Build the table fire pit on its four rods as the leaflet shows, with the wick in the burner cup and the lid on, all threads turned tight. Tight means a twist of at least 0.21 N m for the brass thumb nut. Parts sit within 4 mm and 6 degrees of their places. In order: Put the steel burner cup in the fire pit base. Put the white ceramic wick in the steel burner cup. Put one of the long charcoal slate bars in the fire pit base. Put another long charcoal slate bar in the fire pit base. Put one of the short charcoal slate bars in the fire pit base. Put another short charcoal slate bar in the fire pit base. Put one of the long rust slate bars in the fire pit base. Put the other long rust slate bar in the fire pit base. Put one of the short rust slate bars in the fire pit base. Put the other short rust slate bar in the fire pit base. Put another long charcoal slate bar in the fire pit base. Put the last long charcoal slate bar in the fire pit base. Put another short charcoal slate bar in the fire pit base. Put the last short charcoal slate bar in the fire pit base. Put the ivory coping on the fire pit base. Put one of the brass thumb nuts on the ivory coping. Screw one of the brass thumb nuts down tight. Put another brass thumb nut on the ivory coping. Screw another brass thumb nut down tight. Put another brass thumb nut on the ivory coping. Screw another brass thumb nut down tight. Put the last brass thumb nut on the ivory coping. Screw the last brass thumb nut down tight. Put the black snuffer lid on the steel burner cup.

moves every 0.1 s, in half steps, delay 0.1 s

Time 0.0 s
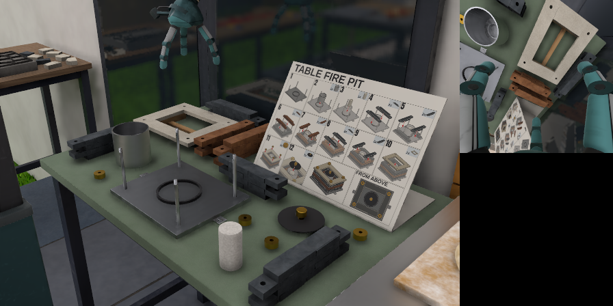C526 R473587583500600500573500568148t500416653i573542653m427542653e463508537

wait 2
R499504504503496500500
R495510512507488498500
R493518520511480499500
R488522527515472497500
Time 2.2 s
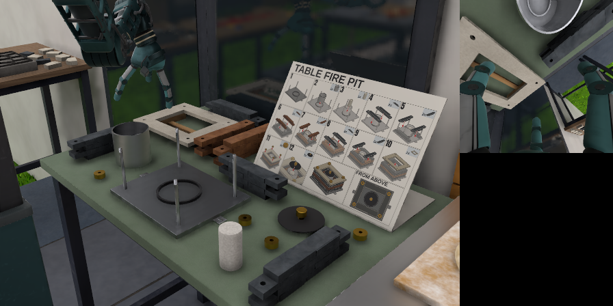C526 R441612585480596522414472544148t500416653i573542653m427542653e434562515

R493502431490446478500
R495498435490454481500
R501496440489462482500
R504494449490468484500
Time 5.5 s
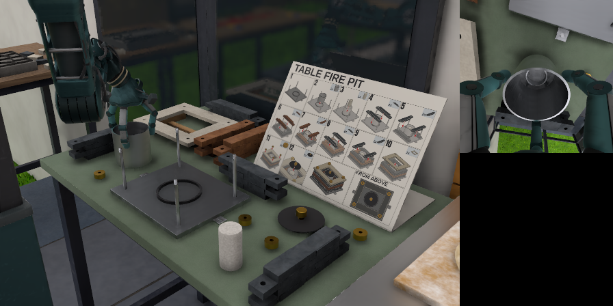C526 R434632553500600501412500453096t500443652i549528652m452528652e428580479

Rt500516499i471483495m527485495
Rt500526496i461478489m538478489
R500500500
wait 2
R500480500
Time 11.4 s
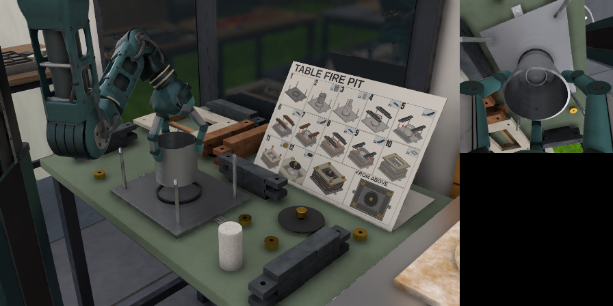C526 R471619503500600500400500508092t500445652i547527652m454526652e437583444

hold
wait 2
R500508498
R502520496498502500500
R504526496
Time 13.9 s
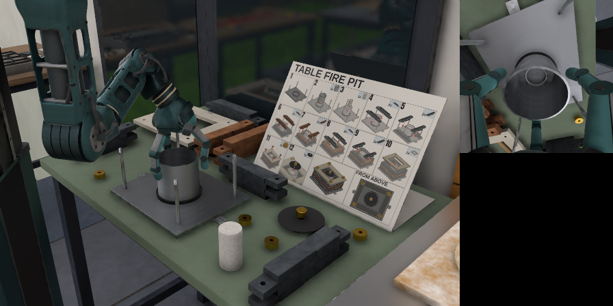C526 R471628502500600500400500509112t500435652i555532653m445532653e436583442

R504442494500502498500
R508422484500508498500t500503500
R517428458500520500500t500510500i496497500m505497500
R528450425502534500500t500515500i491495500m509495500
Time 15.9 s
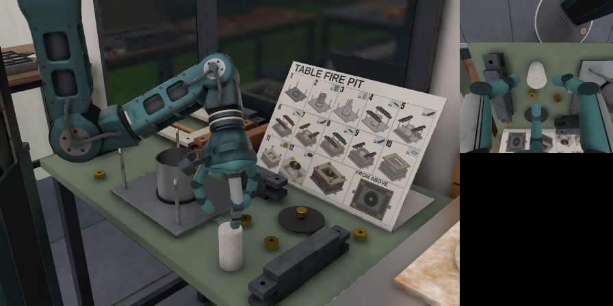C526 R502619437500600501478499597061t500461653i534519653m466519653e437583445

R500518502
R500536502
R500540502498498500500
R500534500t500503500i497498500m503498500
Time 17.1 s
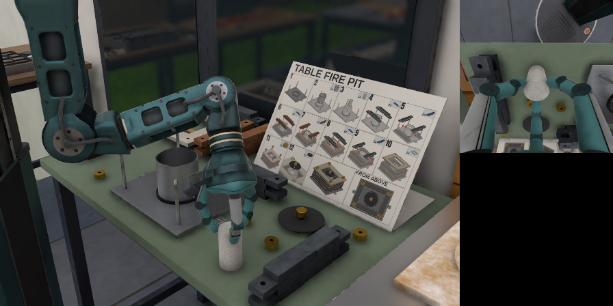C526 R502630438500600500477500597040t500472652i525514653m476514653e434583445

hold
R500478500
R500454502
R502426512500494498500
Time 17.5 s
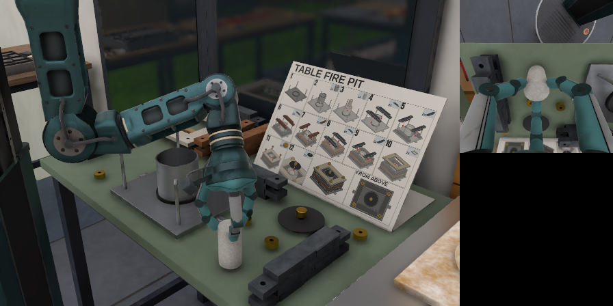C526 R502627438500600500477500597039t500472652i524514652m476514652e434583445

R501412526500484498500
R501410548500470492500
R500422568500458488500
R492438586500448488500
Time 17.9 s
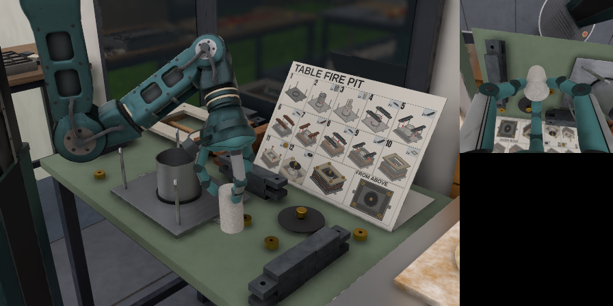C526 R503610445505600500463502593039t500472652i524514652m476514652e437583445

R486450596500442492500
R478462601500438496500
R472472601500436500500
R462480599500436502500
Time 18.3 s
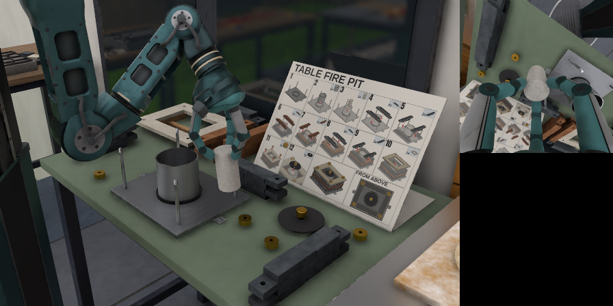C526 R500600465510600501429506570039t500472652i524514652m476514652e438583446

R454484599498434504500
R444490595498434504500
R436492590498434504500
R432496580498436504500
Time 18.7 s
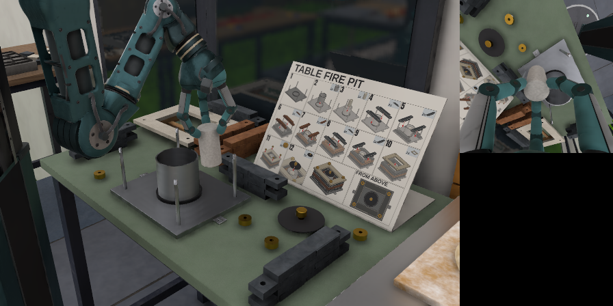C526 R491597482507600503407505535039t500472652i524514652m476514652e439583447

R432498572496438506500
R435502558496446506500
R443506545496456506500
R459516531496470504500
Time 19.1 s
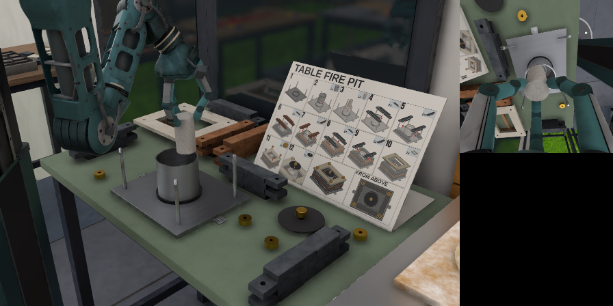C526 R476597498503600501401503489039t500472652i524514652m476514652e439583449

R474520519496482504500
R488514508498490504500
R496506502
hold
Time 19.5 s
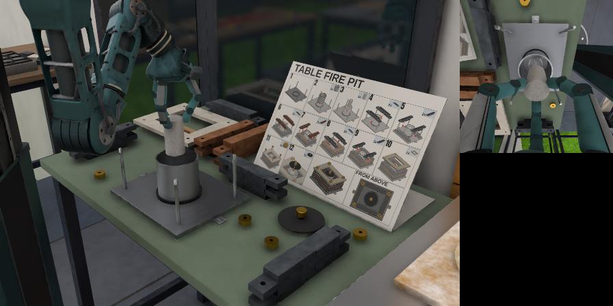C526 R471600502500600499403500477039t500472652i524514652m476514652e438583449

hold
R502500502502502500500
R504502504
R504504502
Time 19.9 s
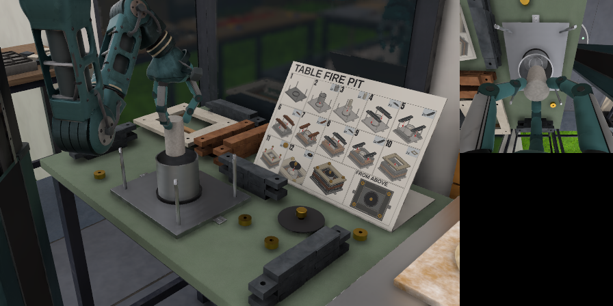C526 R471600502500600500403500477039t500472652i524514652m476514652e438583448

R502506502
R502514500
R500524500
R500528498
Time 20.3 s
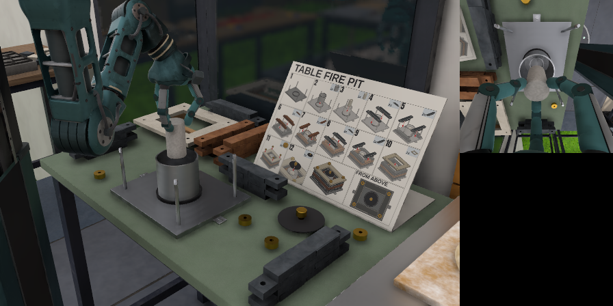C526 R472602502500600500403500477039t500472652i524514652m476514652e438583448

R500530500
R500534500
R500540500
R500548500502500500500
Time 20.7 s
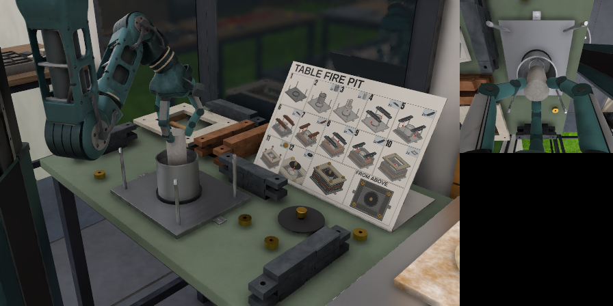C526 R472608502500600500403500477039t500472652i524514652m476514652e437583444

R500554500
R500550500
R500540500
R500532500
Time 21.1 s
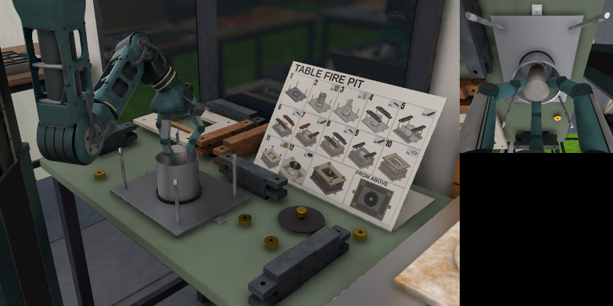C526 R472619502500600500403500477039t500472652i524514652m476514652e435583439

R500524500
R500514500
hold
hold
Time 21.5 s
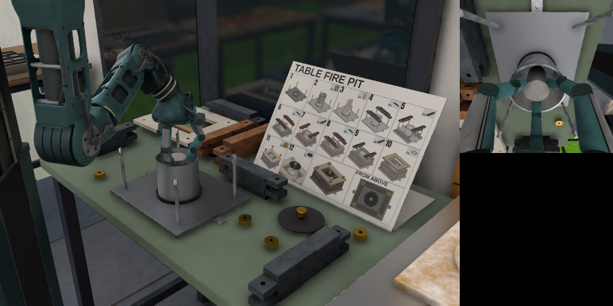C526 R472624502500600501403500477039t500472652i524514652m476514652e435583437

hold
R500498500t500505498i493496497m507496497
R500496500t500500499i499500500m501500500
Rt500499500i501500500m499500500
Rt500499500i501501500m499501500
Rt500498500i502501500m498501500
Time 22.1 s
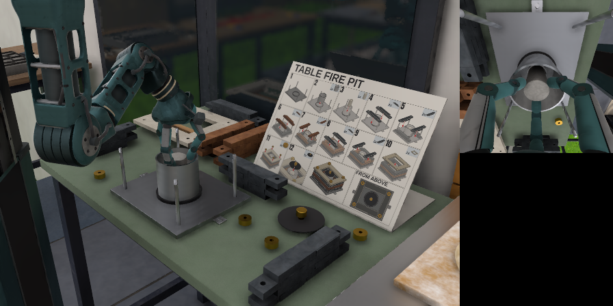C526 R472624502500600501403500477043t500471652i526515653m474515653e435583437

Rt500497500i502501500m498501500
Ri502501500m498501500
hold
R500496500
R500478500
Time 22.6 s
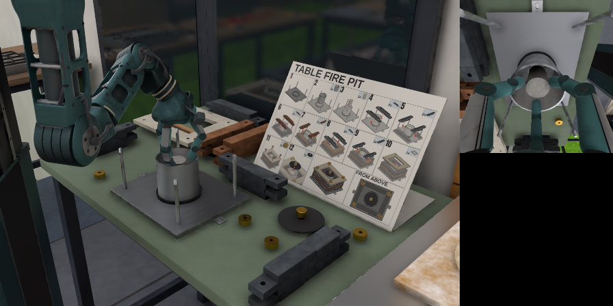C526 R472624502500600501403500477048t500468652i528516653m472516653e435583437

R504460496500502500500
R525454473500514500500
R551462449498528500500t500497500i502501500m498501500
R566478428498538500500t500492500i507504500m493504500
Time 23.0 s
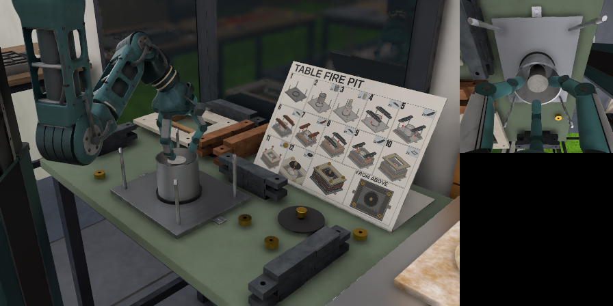C526 R473617500500600501402500481048t500468652i528516653m472516653e435583438

R574492418500544500500t500488500i510506500m490506500
R578500414500546500500
R580502416498546500500
R582502420498544498500
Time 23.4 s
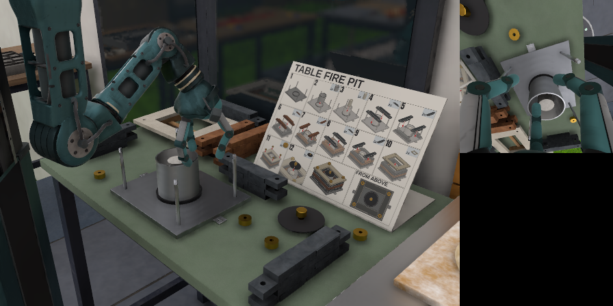C526 R486614487500600501400500507066t500458652i536521653m465520653e432583439

R584502422498542498500
R586500422498540498500
R586500422498536498500
R584502420498532498500
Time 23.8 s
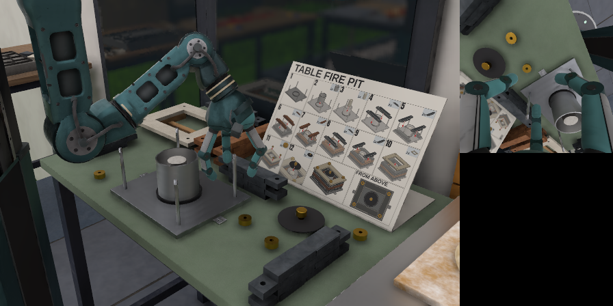C526 R505614468500600501408499540072t500455652i539522653m462522653e437583445

R582502418498532500500
R578506414498530500500
R574512412498528498500
R568522410500526498500
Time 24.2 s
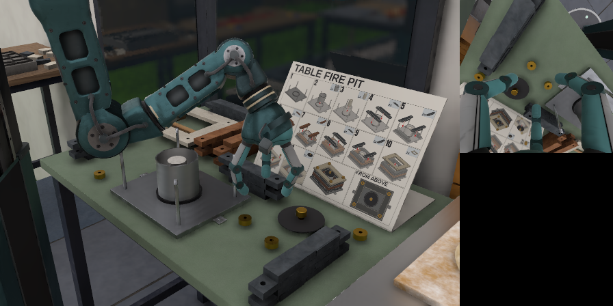C526 R520615453499600501418499558072t500455652i539522653m462522653e448582448

R560530413500524498500
R542540433498518498500
R525544459498512498500
R512530482
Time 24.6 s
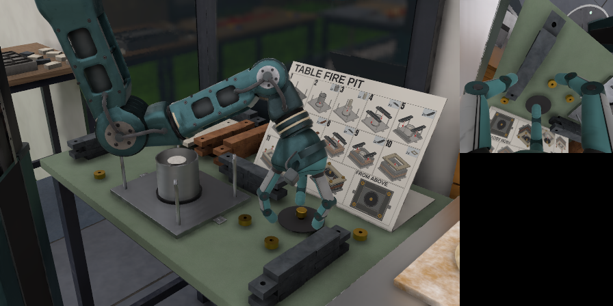C526 R533621434500600501431499572072t500455652i539522653m462522653e458581445

R504512494
hold
hold
R498526504
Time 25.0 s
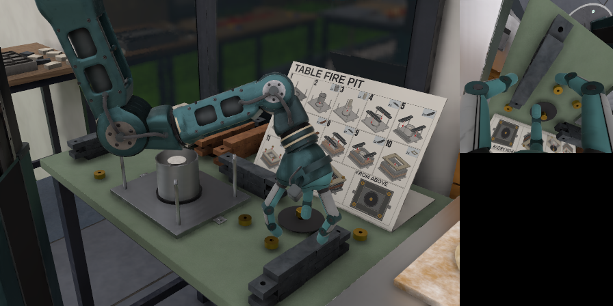C526 R535625431500600501433500574072t500455652i539522653m462522653e458580445

R498550504
R496560502498500502500
R498552502t500503500i497498500m503498500
R500542500t500508500i492496500m508496500
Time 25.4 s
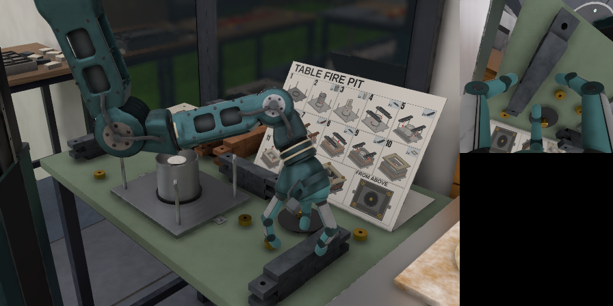C526 R534633432500600500433500574072t500455652i539522653m462522653e457581445

R502532498t500512500i489494500m511494500
R504518496t500512500i489494499m511494499
R504506496t500512500i490494499m510494499
Rt500501499i497498498m503498498
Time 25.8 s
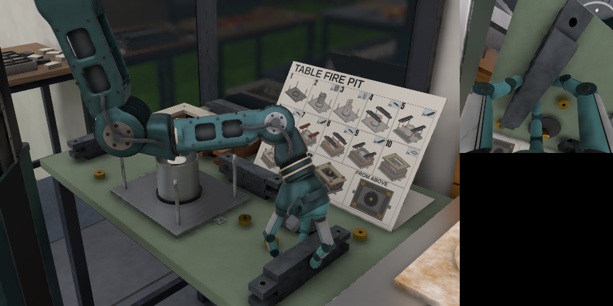C526 R535640432500600500433500574051t500466652i529517653m471517653e457581445

Rt500505497i492495496m510494496
Rt500510495i486492493m516491493
Rt500512496i487493495m514492495
Rt500515495i489493496m512493495
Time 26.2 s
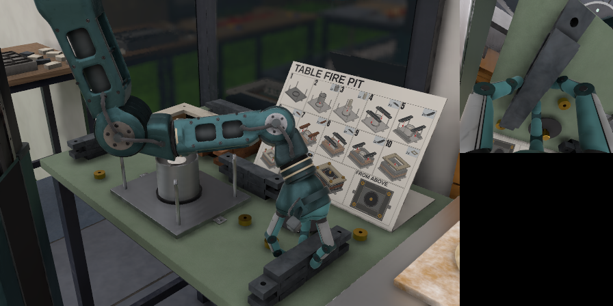C526 R535640431500600500433500574044t500466652i524514651m475514651e457581445

Rt500516495i490494497m510493496
Rt500515496i491494497m510493496
Rt500514496i491493497m509493496
Ri492493497m509492496
Rt500515495i492493496m509492496
R500496498i492492496m509492496
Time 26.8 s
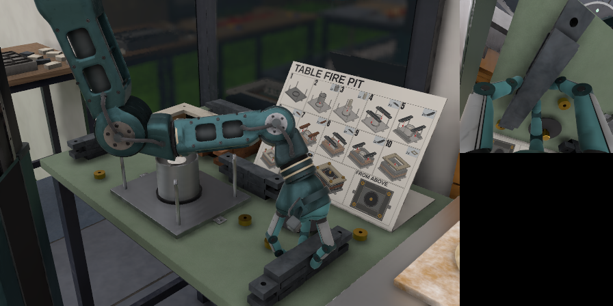C526 R535640431500600499433500574042t500466652i523513651m477513651e457581445

R500476500i492492496m508492496
R498452504500498500500i493492496m508491496
R494424520500492498500i493491496m507491496
R483408538500484498500i493491496m507491496
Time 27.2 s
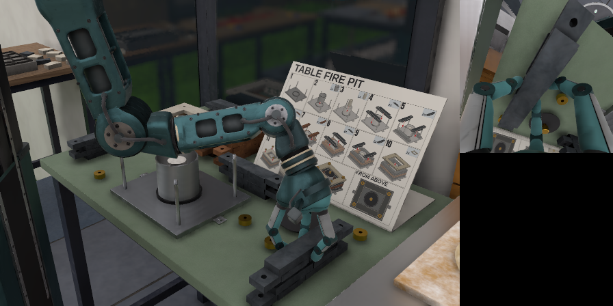C526 R535634432499600500432500573041t500466652i523513651m477513651e457581445

R467416563500474500500i494491496m507490496
R456434581500466500500i494490496m506490496
R448454591500460500500i494490497m506490497
R442464593500456502500i495490497m506490497
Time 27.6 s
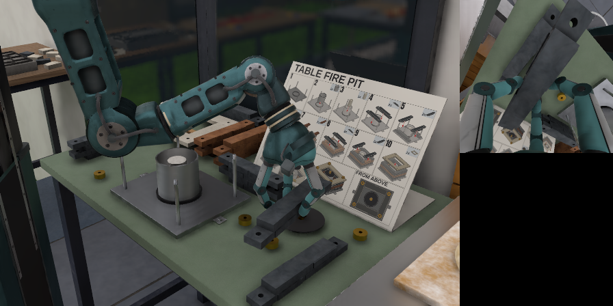C526 R528619445500600499419501558041t500466652i523513651m477513651e452582447

R436474594500452502500i495490497m505490497
R434478594502450500500i495490497m505490497
R434484594502448500500i495490497m505489496
R434488592502444500500i495490497m505489497
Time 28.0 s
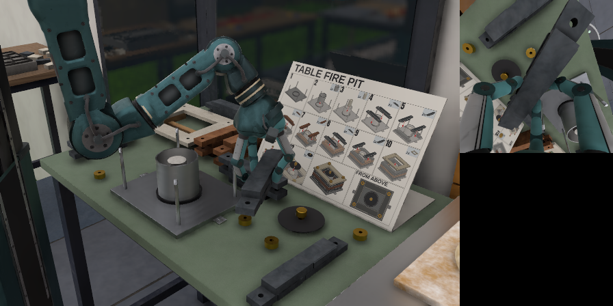C526 R517614462500600499405500532041t500466652i523513651m477513651e443583447

R434494594502440502500i496489497m505489497
R436496596500440502500i496489497m504489497
R440496599500440500500i496489497m504489497
R444498601502440500500i496489497m504489497
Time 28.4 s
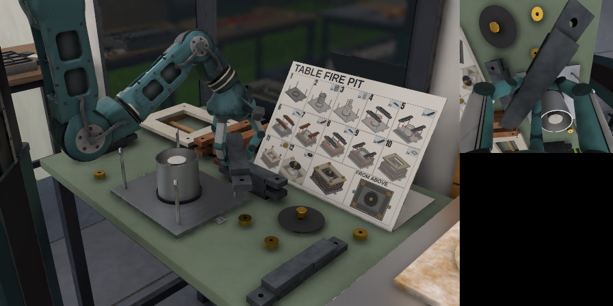C526 R503613482500600499400500492041t500466652i523513651m477513651e438583445

R446498601502440502500i497489497m504489497
R448498597502444502500i497489497m504489497
R452498585502452500500i497489497m504489497
R458496571504460500500i497489497m504489497
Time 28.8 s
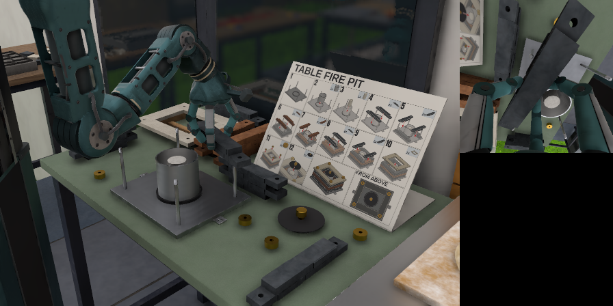C526 R491613504500600498415499448042t500466652i523513651m477513651e439583447

R465496553502470500500i497489497m504489497
R475496537502478502500i497489497m504489497
R486496520i497489497m504489497
Ri497489497m504489496
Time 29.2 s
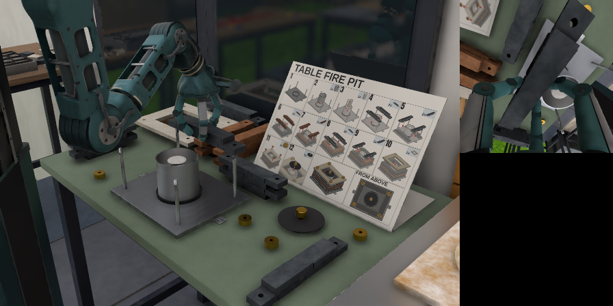C526 R484613514500600499427499432042t500466652i523513651m477513651e441583451

R500496500i497489497m504489496
Ri497489497m504489496
Ri497489497m504489497
Rt500516494i497489497m504489497
R500498500502500498500i497489497m503489497
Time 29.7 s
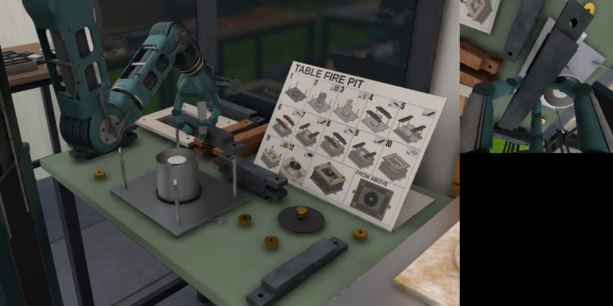C526 R484613515499600500427499432041t500466652i523513651m477513651e441583451

R500502500i497489497m504489497
R500506500500498498500i497489497m504489497
R500510500i497489497m504489497
R500512500i497489497m504489497
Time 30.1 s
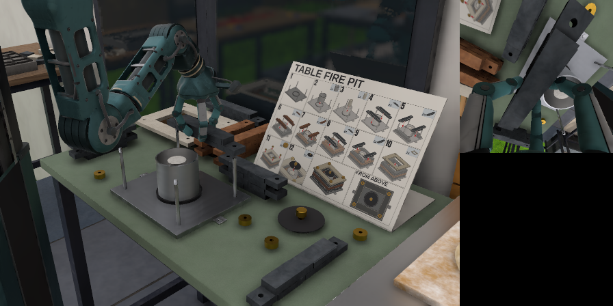C526 R485614515500600500427500431041t500466652i523513651m477513651e441583451

R500512498i497489497m504489497
R500508498i497489497m504489497
Ri497489497m504489497
R500498500i497489497m504489497
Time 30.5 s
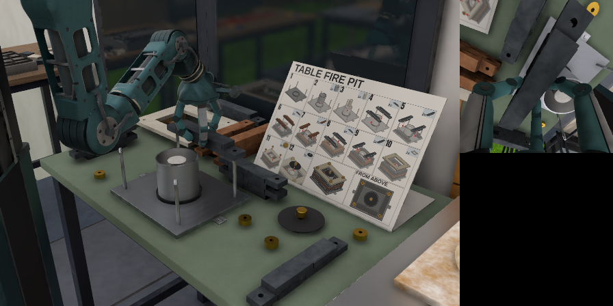C526 R485617515500600499428500431041t500466652i523513651m477513651e440583450

Ri497489497m504489497
Ri497489497m504489497
R500498500i497489497m504489497
R500502500i497489497m504489497
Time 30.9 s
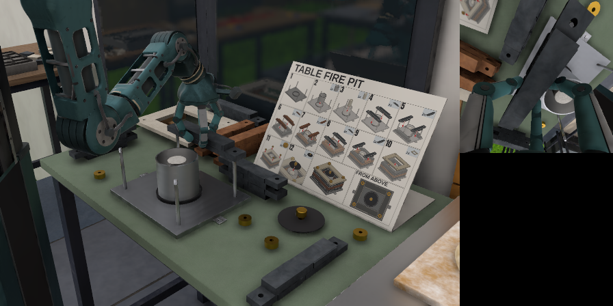C526 R485618515500600500428500431041t500466652i523513651m477513651e440583449

R498506500i497489497m504489497
R498508500i497489497m504489497
R500506500i497489497m504489497
Ri497489497m504489496
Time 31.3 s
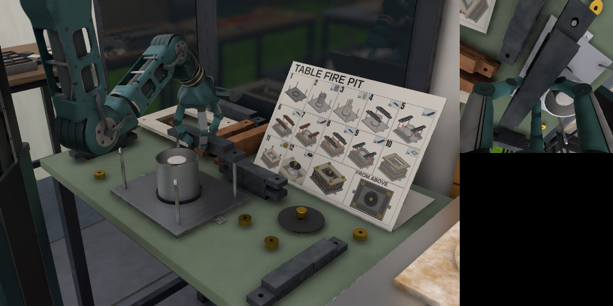C526 R484620515500600500428500431041t500466652i523513651m477513651e440583449

Ri497490497m504489496
Ri497490497m503489496
Ri497490498m503489497
R500496498502500502500i497490498m503489497
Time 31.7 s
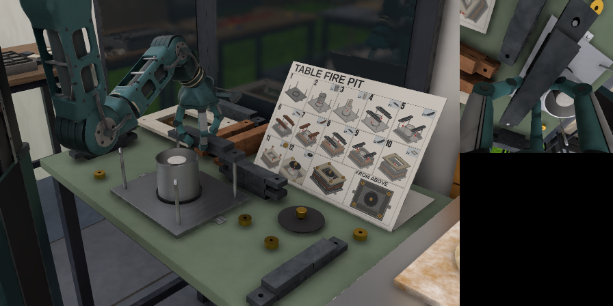C526 R485620515501600499427500431041t500466652i523513651m477513651e440583449

R502494500506500504500i497490498m503489497
R502494500506500506500i497489498m503489497
R500496502i497490498m503489497
R498496502i497490498m503489497
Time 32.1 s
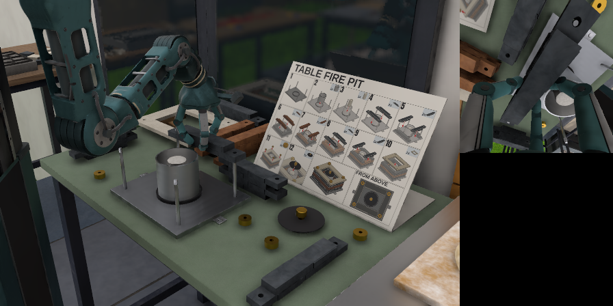C526 R485620515498600502427500431041t500466652i523513651m477513651e440583449

R494498500i497490497m503489497
R496498498i497490497m503489497
R498498494i497490498m503489497
R500494494i497489497m503489497
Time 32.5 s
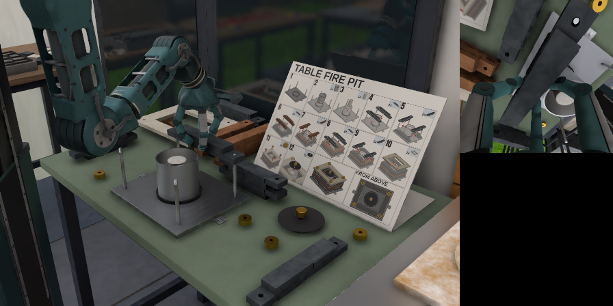C526 R484620515498600502427500431041t500466652i523513651m477513651e439583448

R504494496i497489497m503489497
Ri497489497m503489497
R500496502i497489497m503489497
Ri497489497m503489497
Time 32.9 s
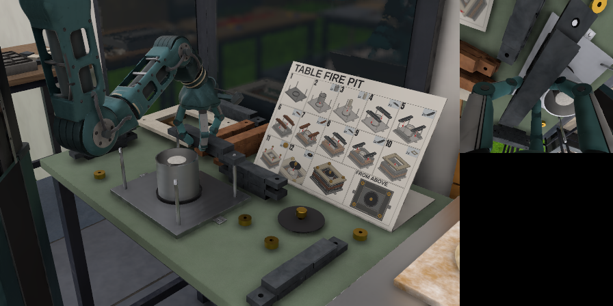C526 R485620514497600502427500431041t500466652i523513651m478513651e439583448

Ri497489497m503489497
Ri497489497m503489497
Ri497489497m503489497
Ri497489497m503489497
R500508500i497489497m503489497
R500530500i497489497m503489497
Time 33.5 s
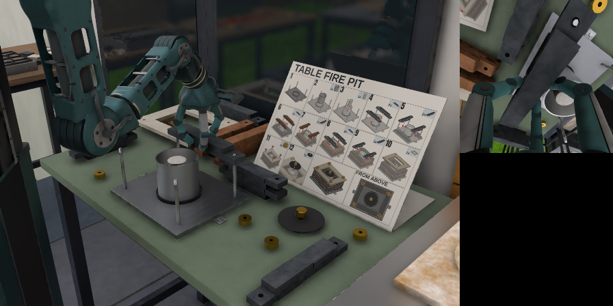C526 R485620515497600502427500431041t500466652i523513651m478513651e439583448

R500550500i497489497m503489497
R500558500i497489497m503489497
R502560502i497489497m503489497
R502560502i497489497m503489497
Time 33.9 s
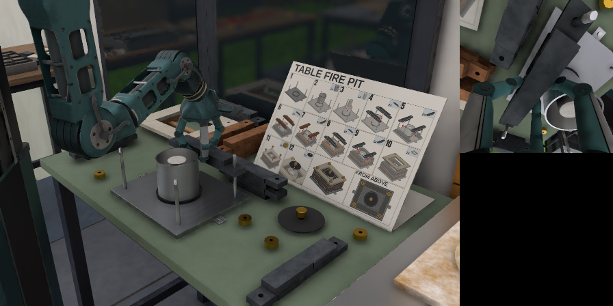C526 R485628515497600502427499431041t500466652i523513651m478513651e438583447

R502552502i497489497m503489497
R502540502i497489497m503489497
R502528502i497489497m503490497
R504520502i497489497m503490497
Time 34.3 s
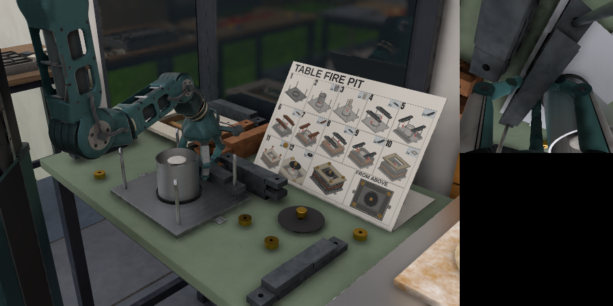C526 R485640515497600502427499431041t500466652i523513651m478513651e438583446

R504514504t500508498i498495499m502495499
Rt500499500i500500501m501500500
Ri501500500m499500500
R504498504t500499500i501501500m498501500
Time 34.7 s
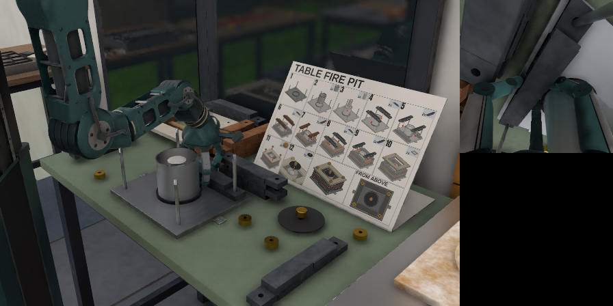C526 R485644515498600502427500431042t500465652i523513651m477513651e438583446

Rt500499500i502501500m498501500
Rt500498500i503502500m497502500
Rt500494500i509505501m491505501
Rt500493500i511506501m489506501
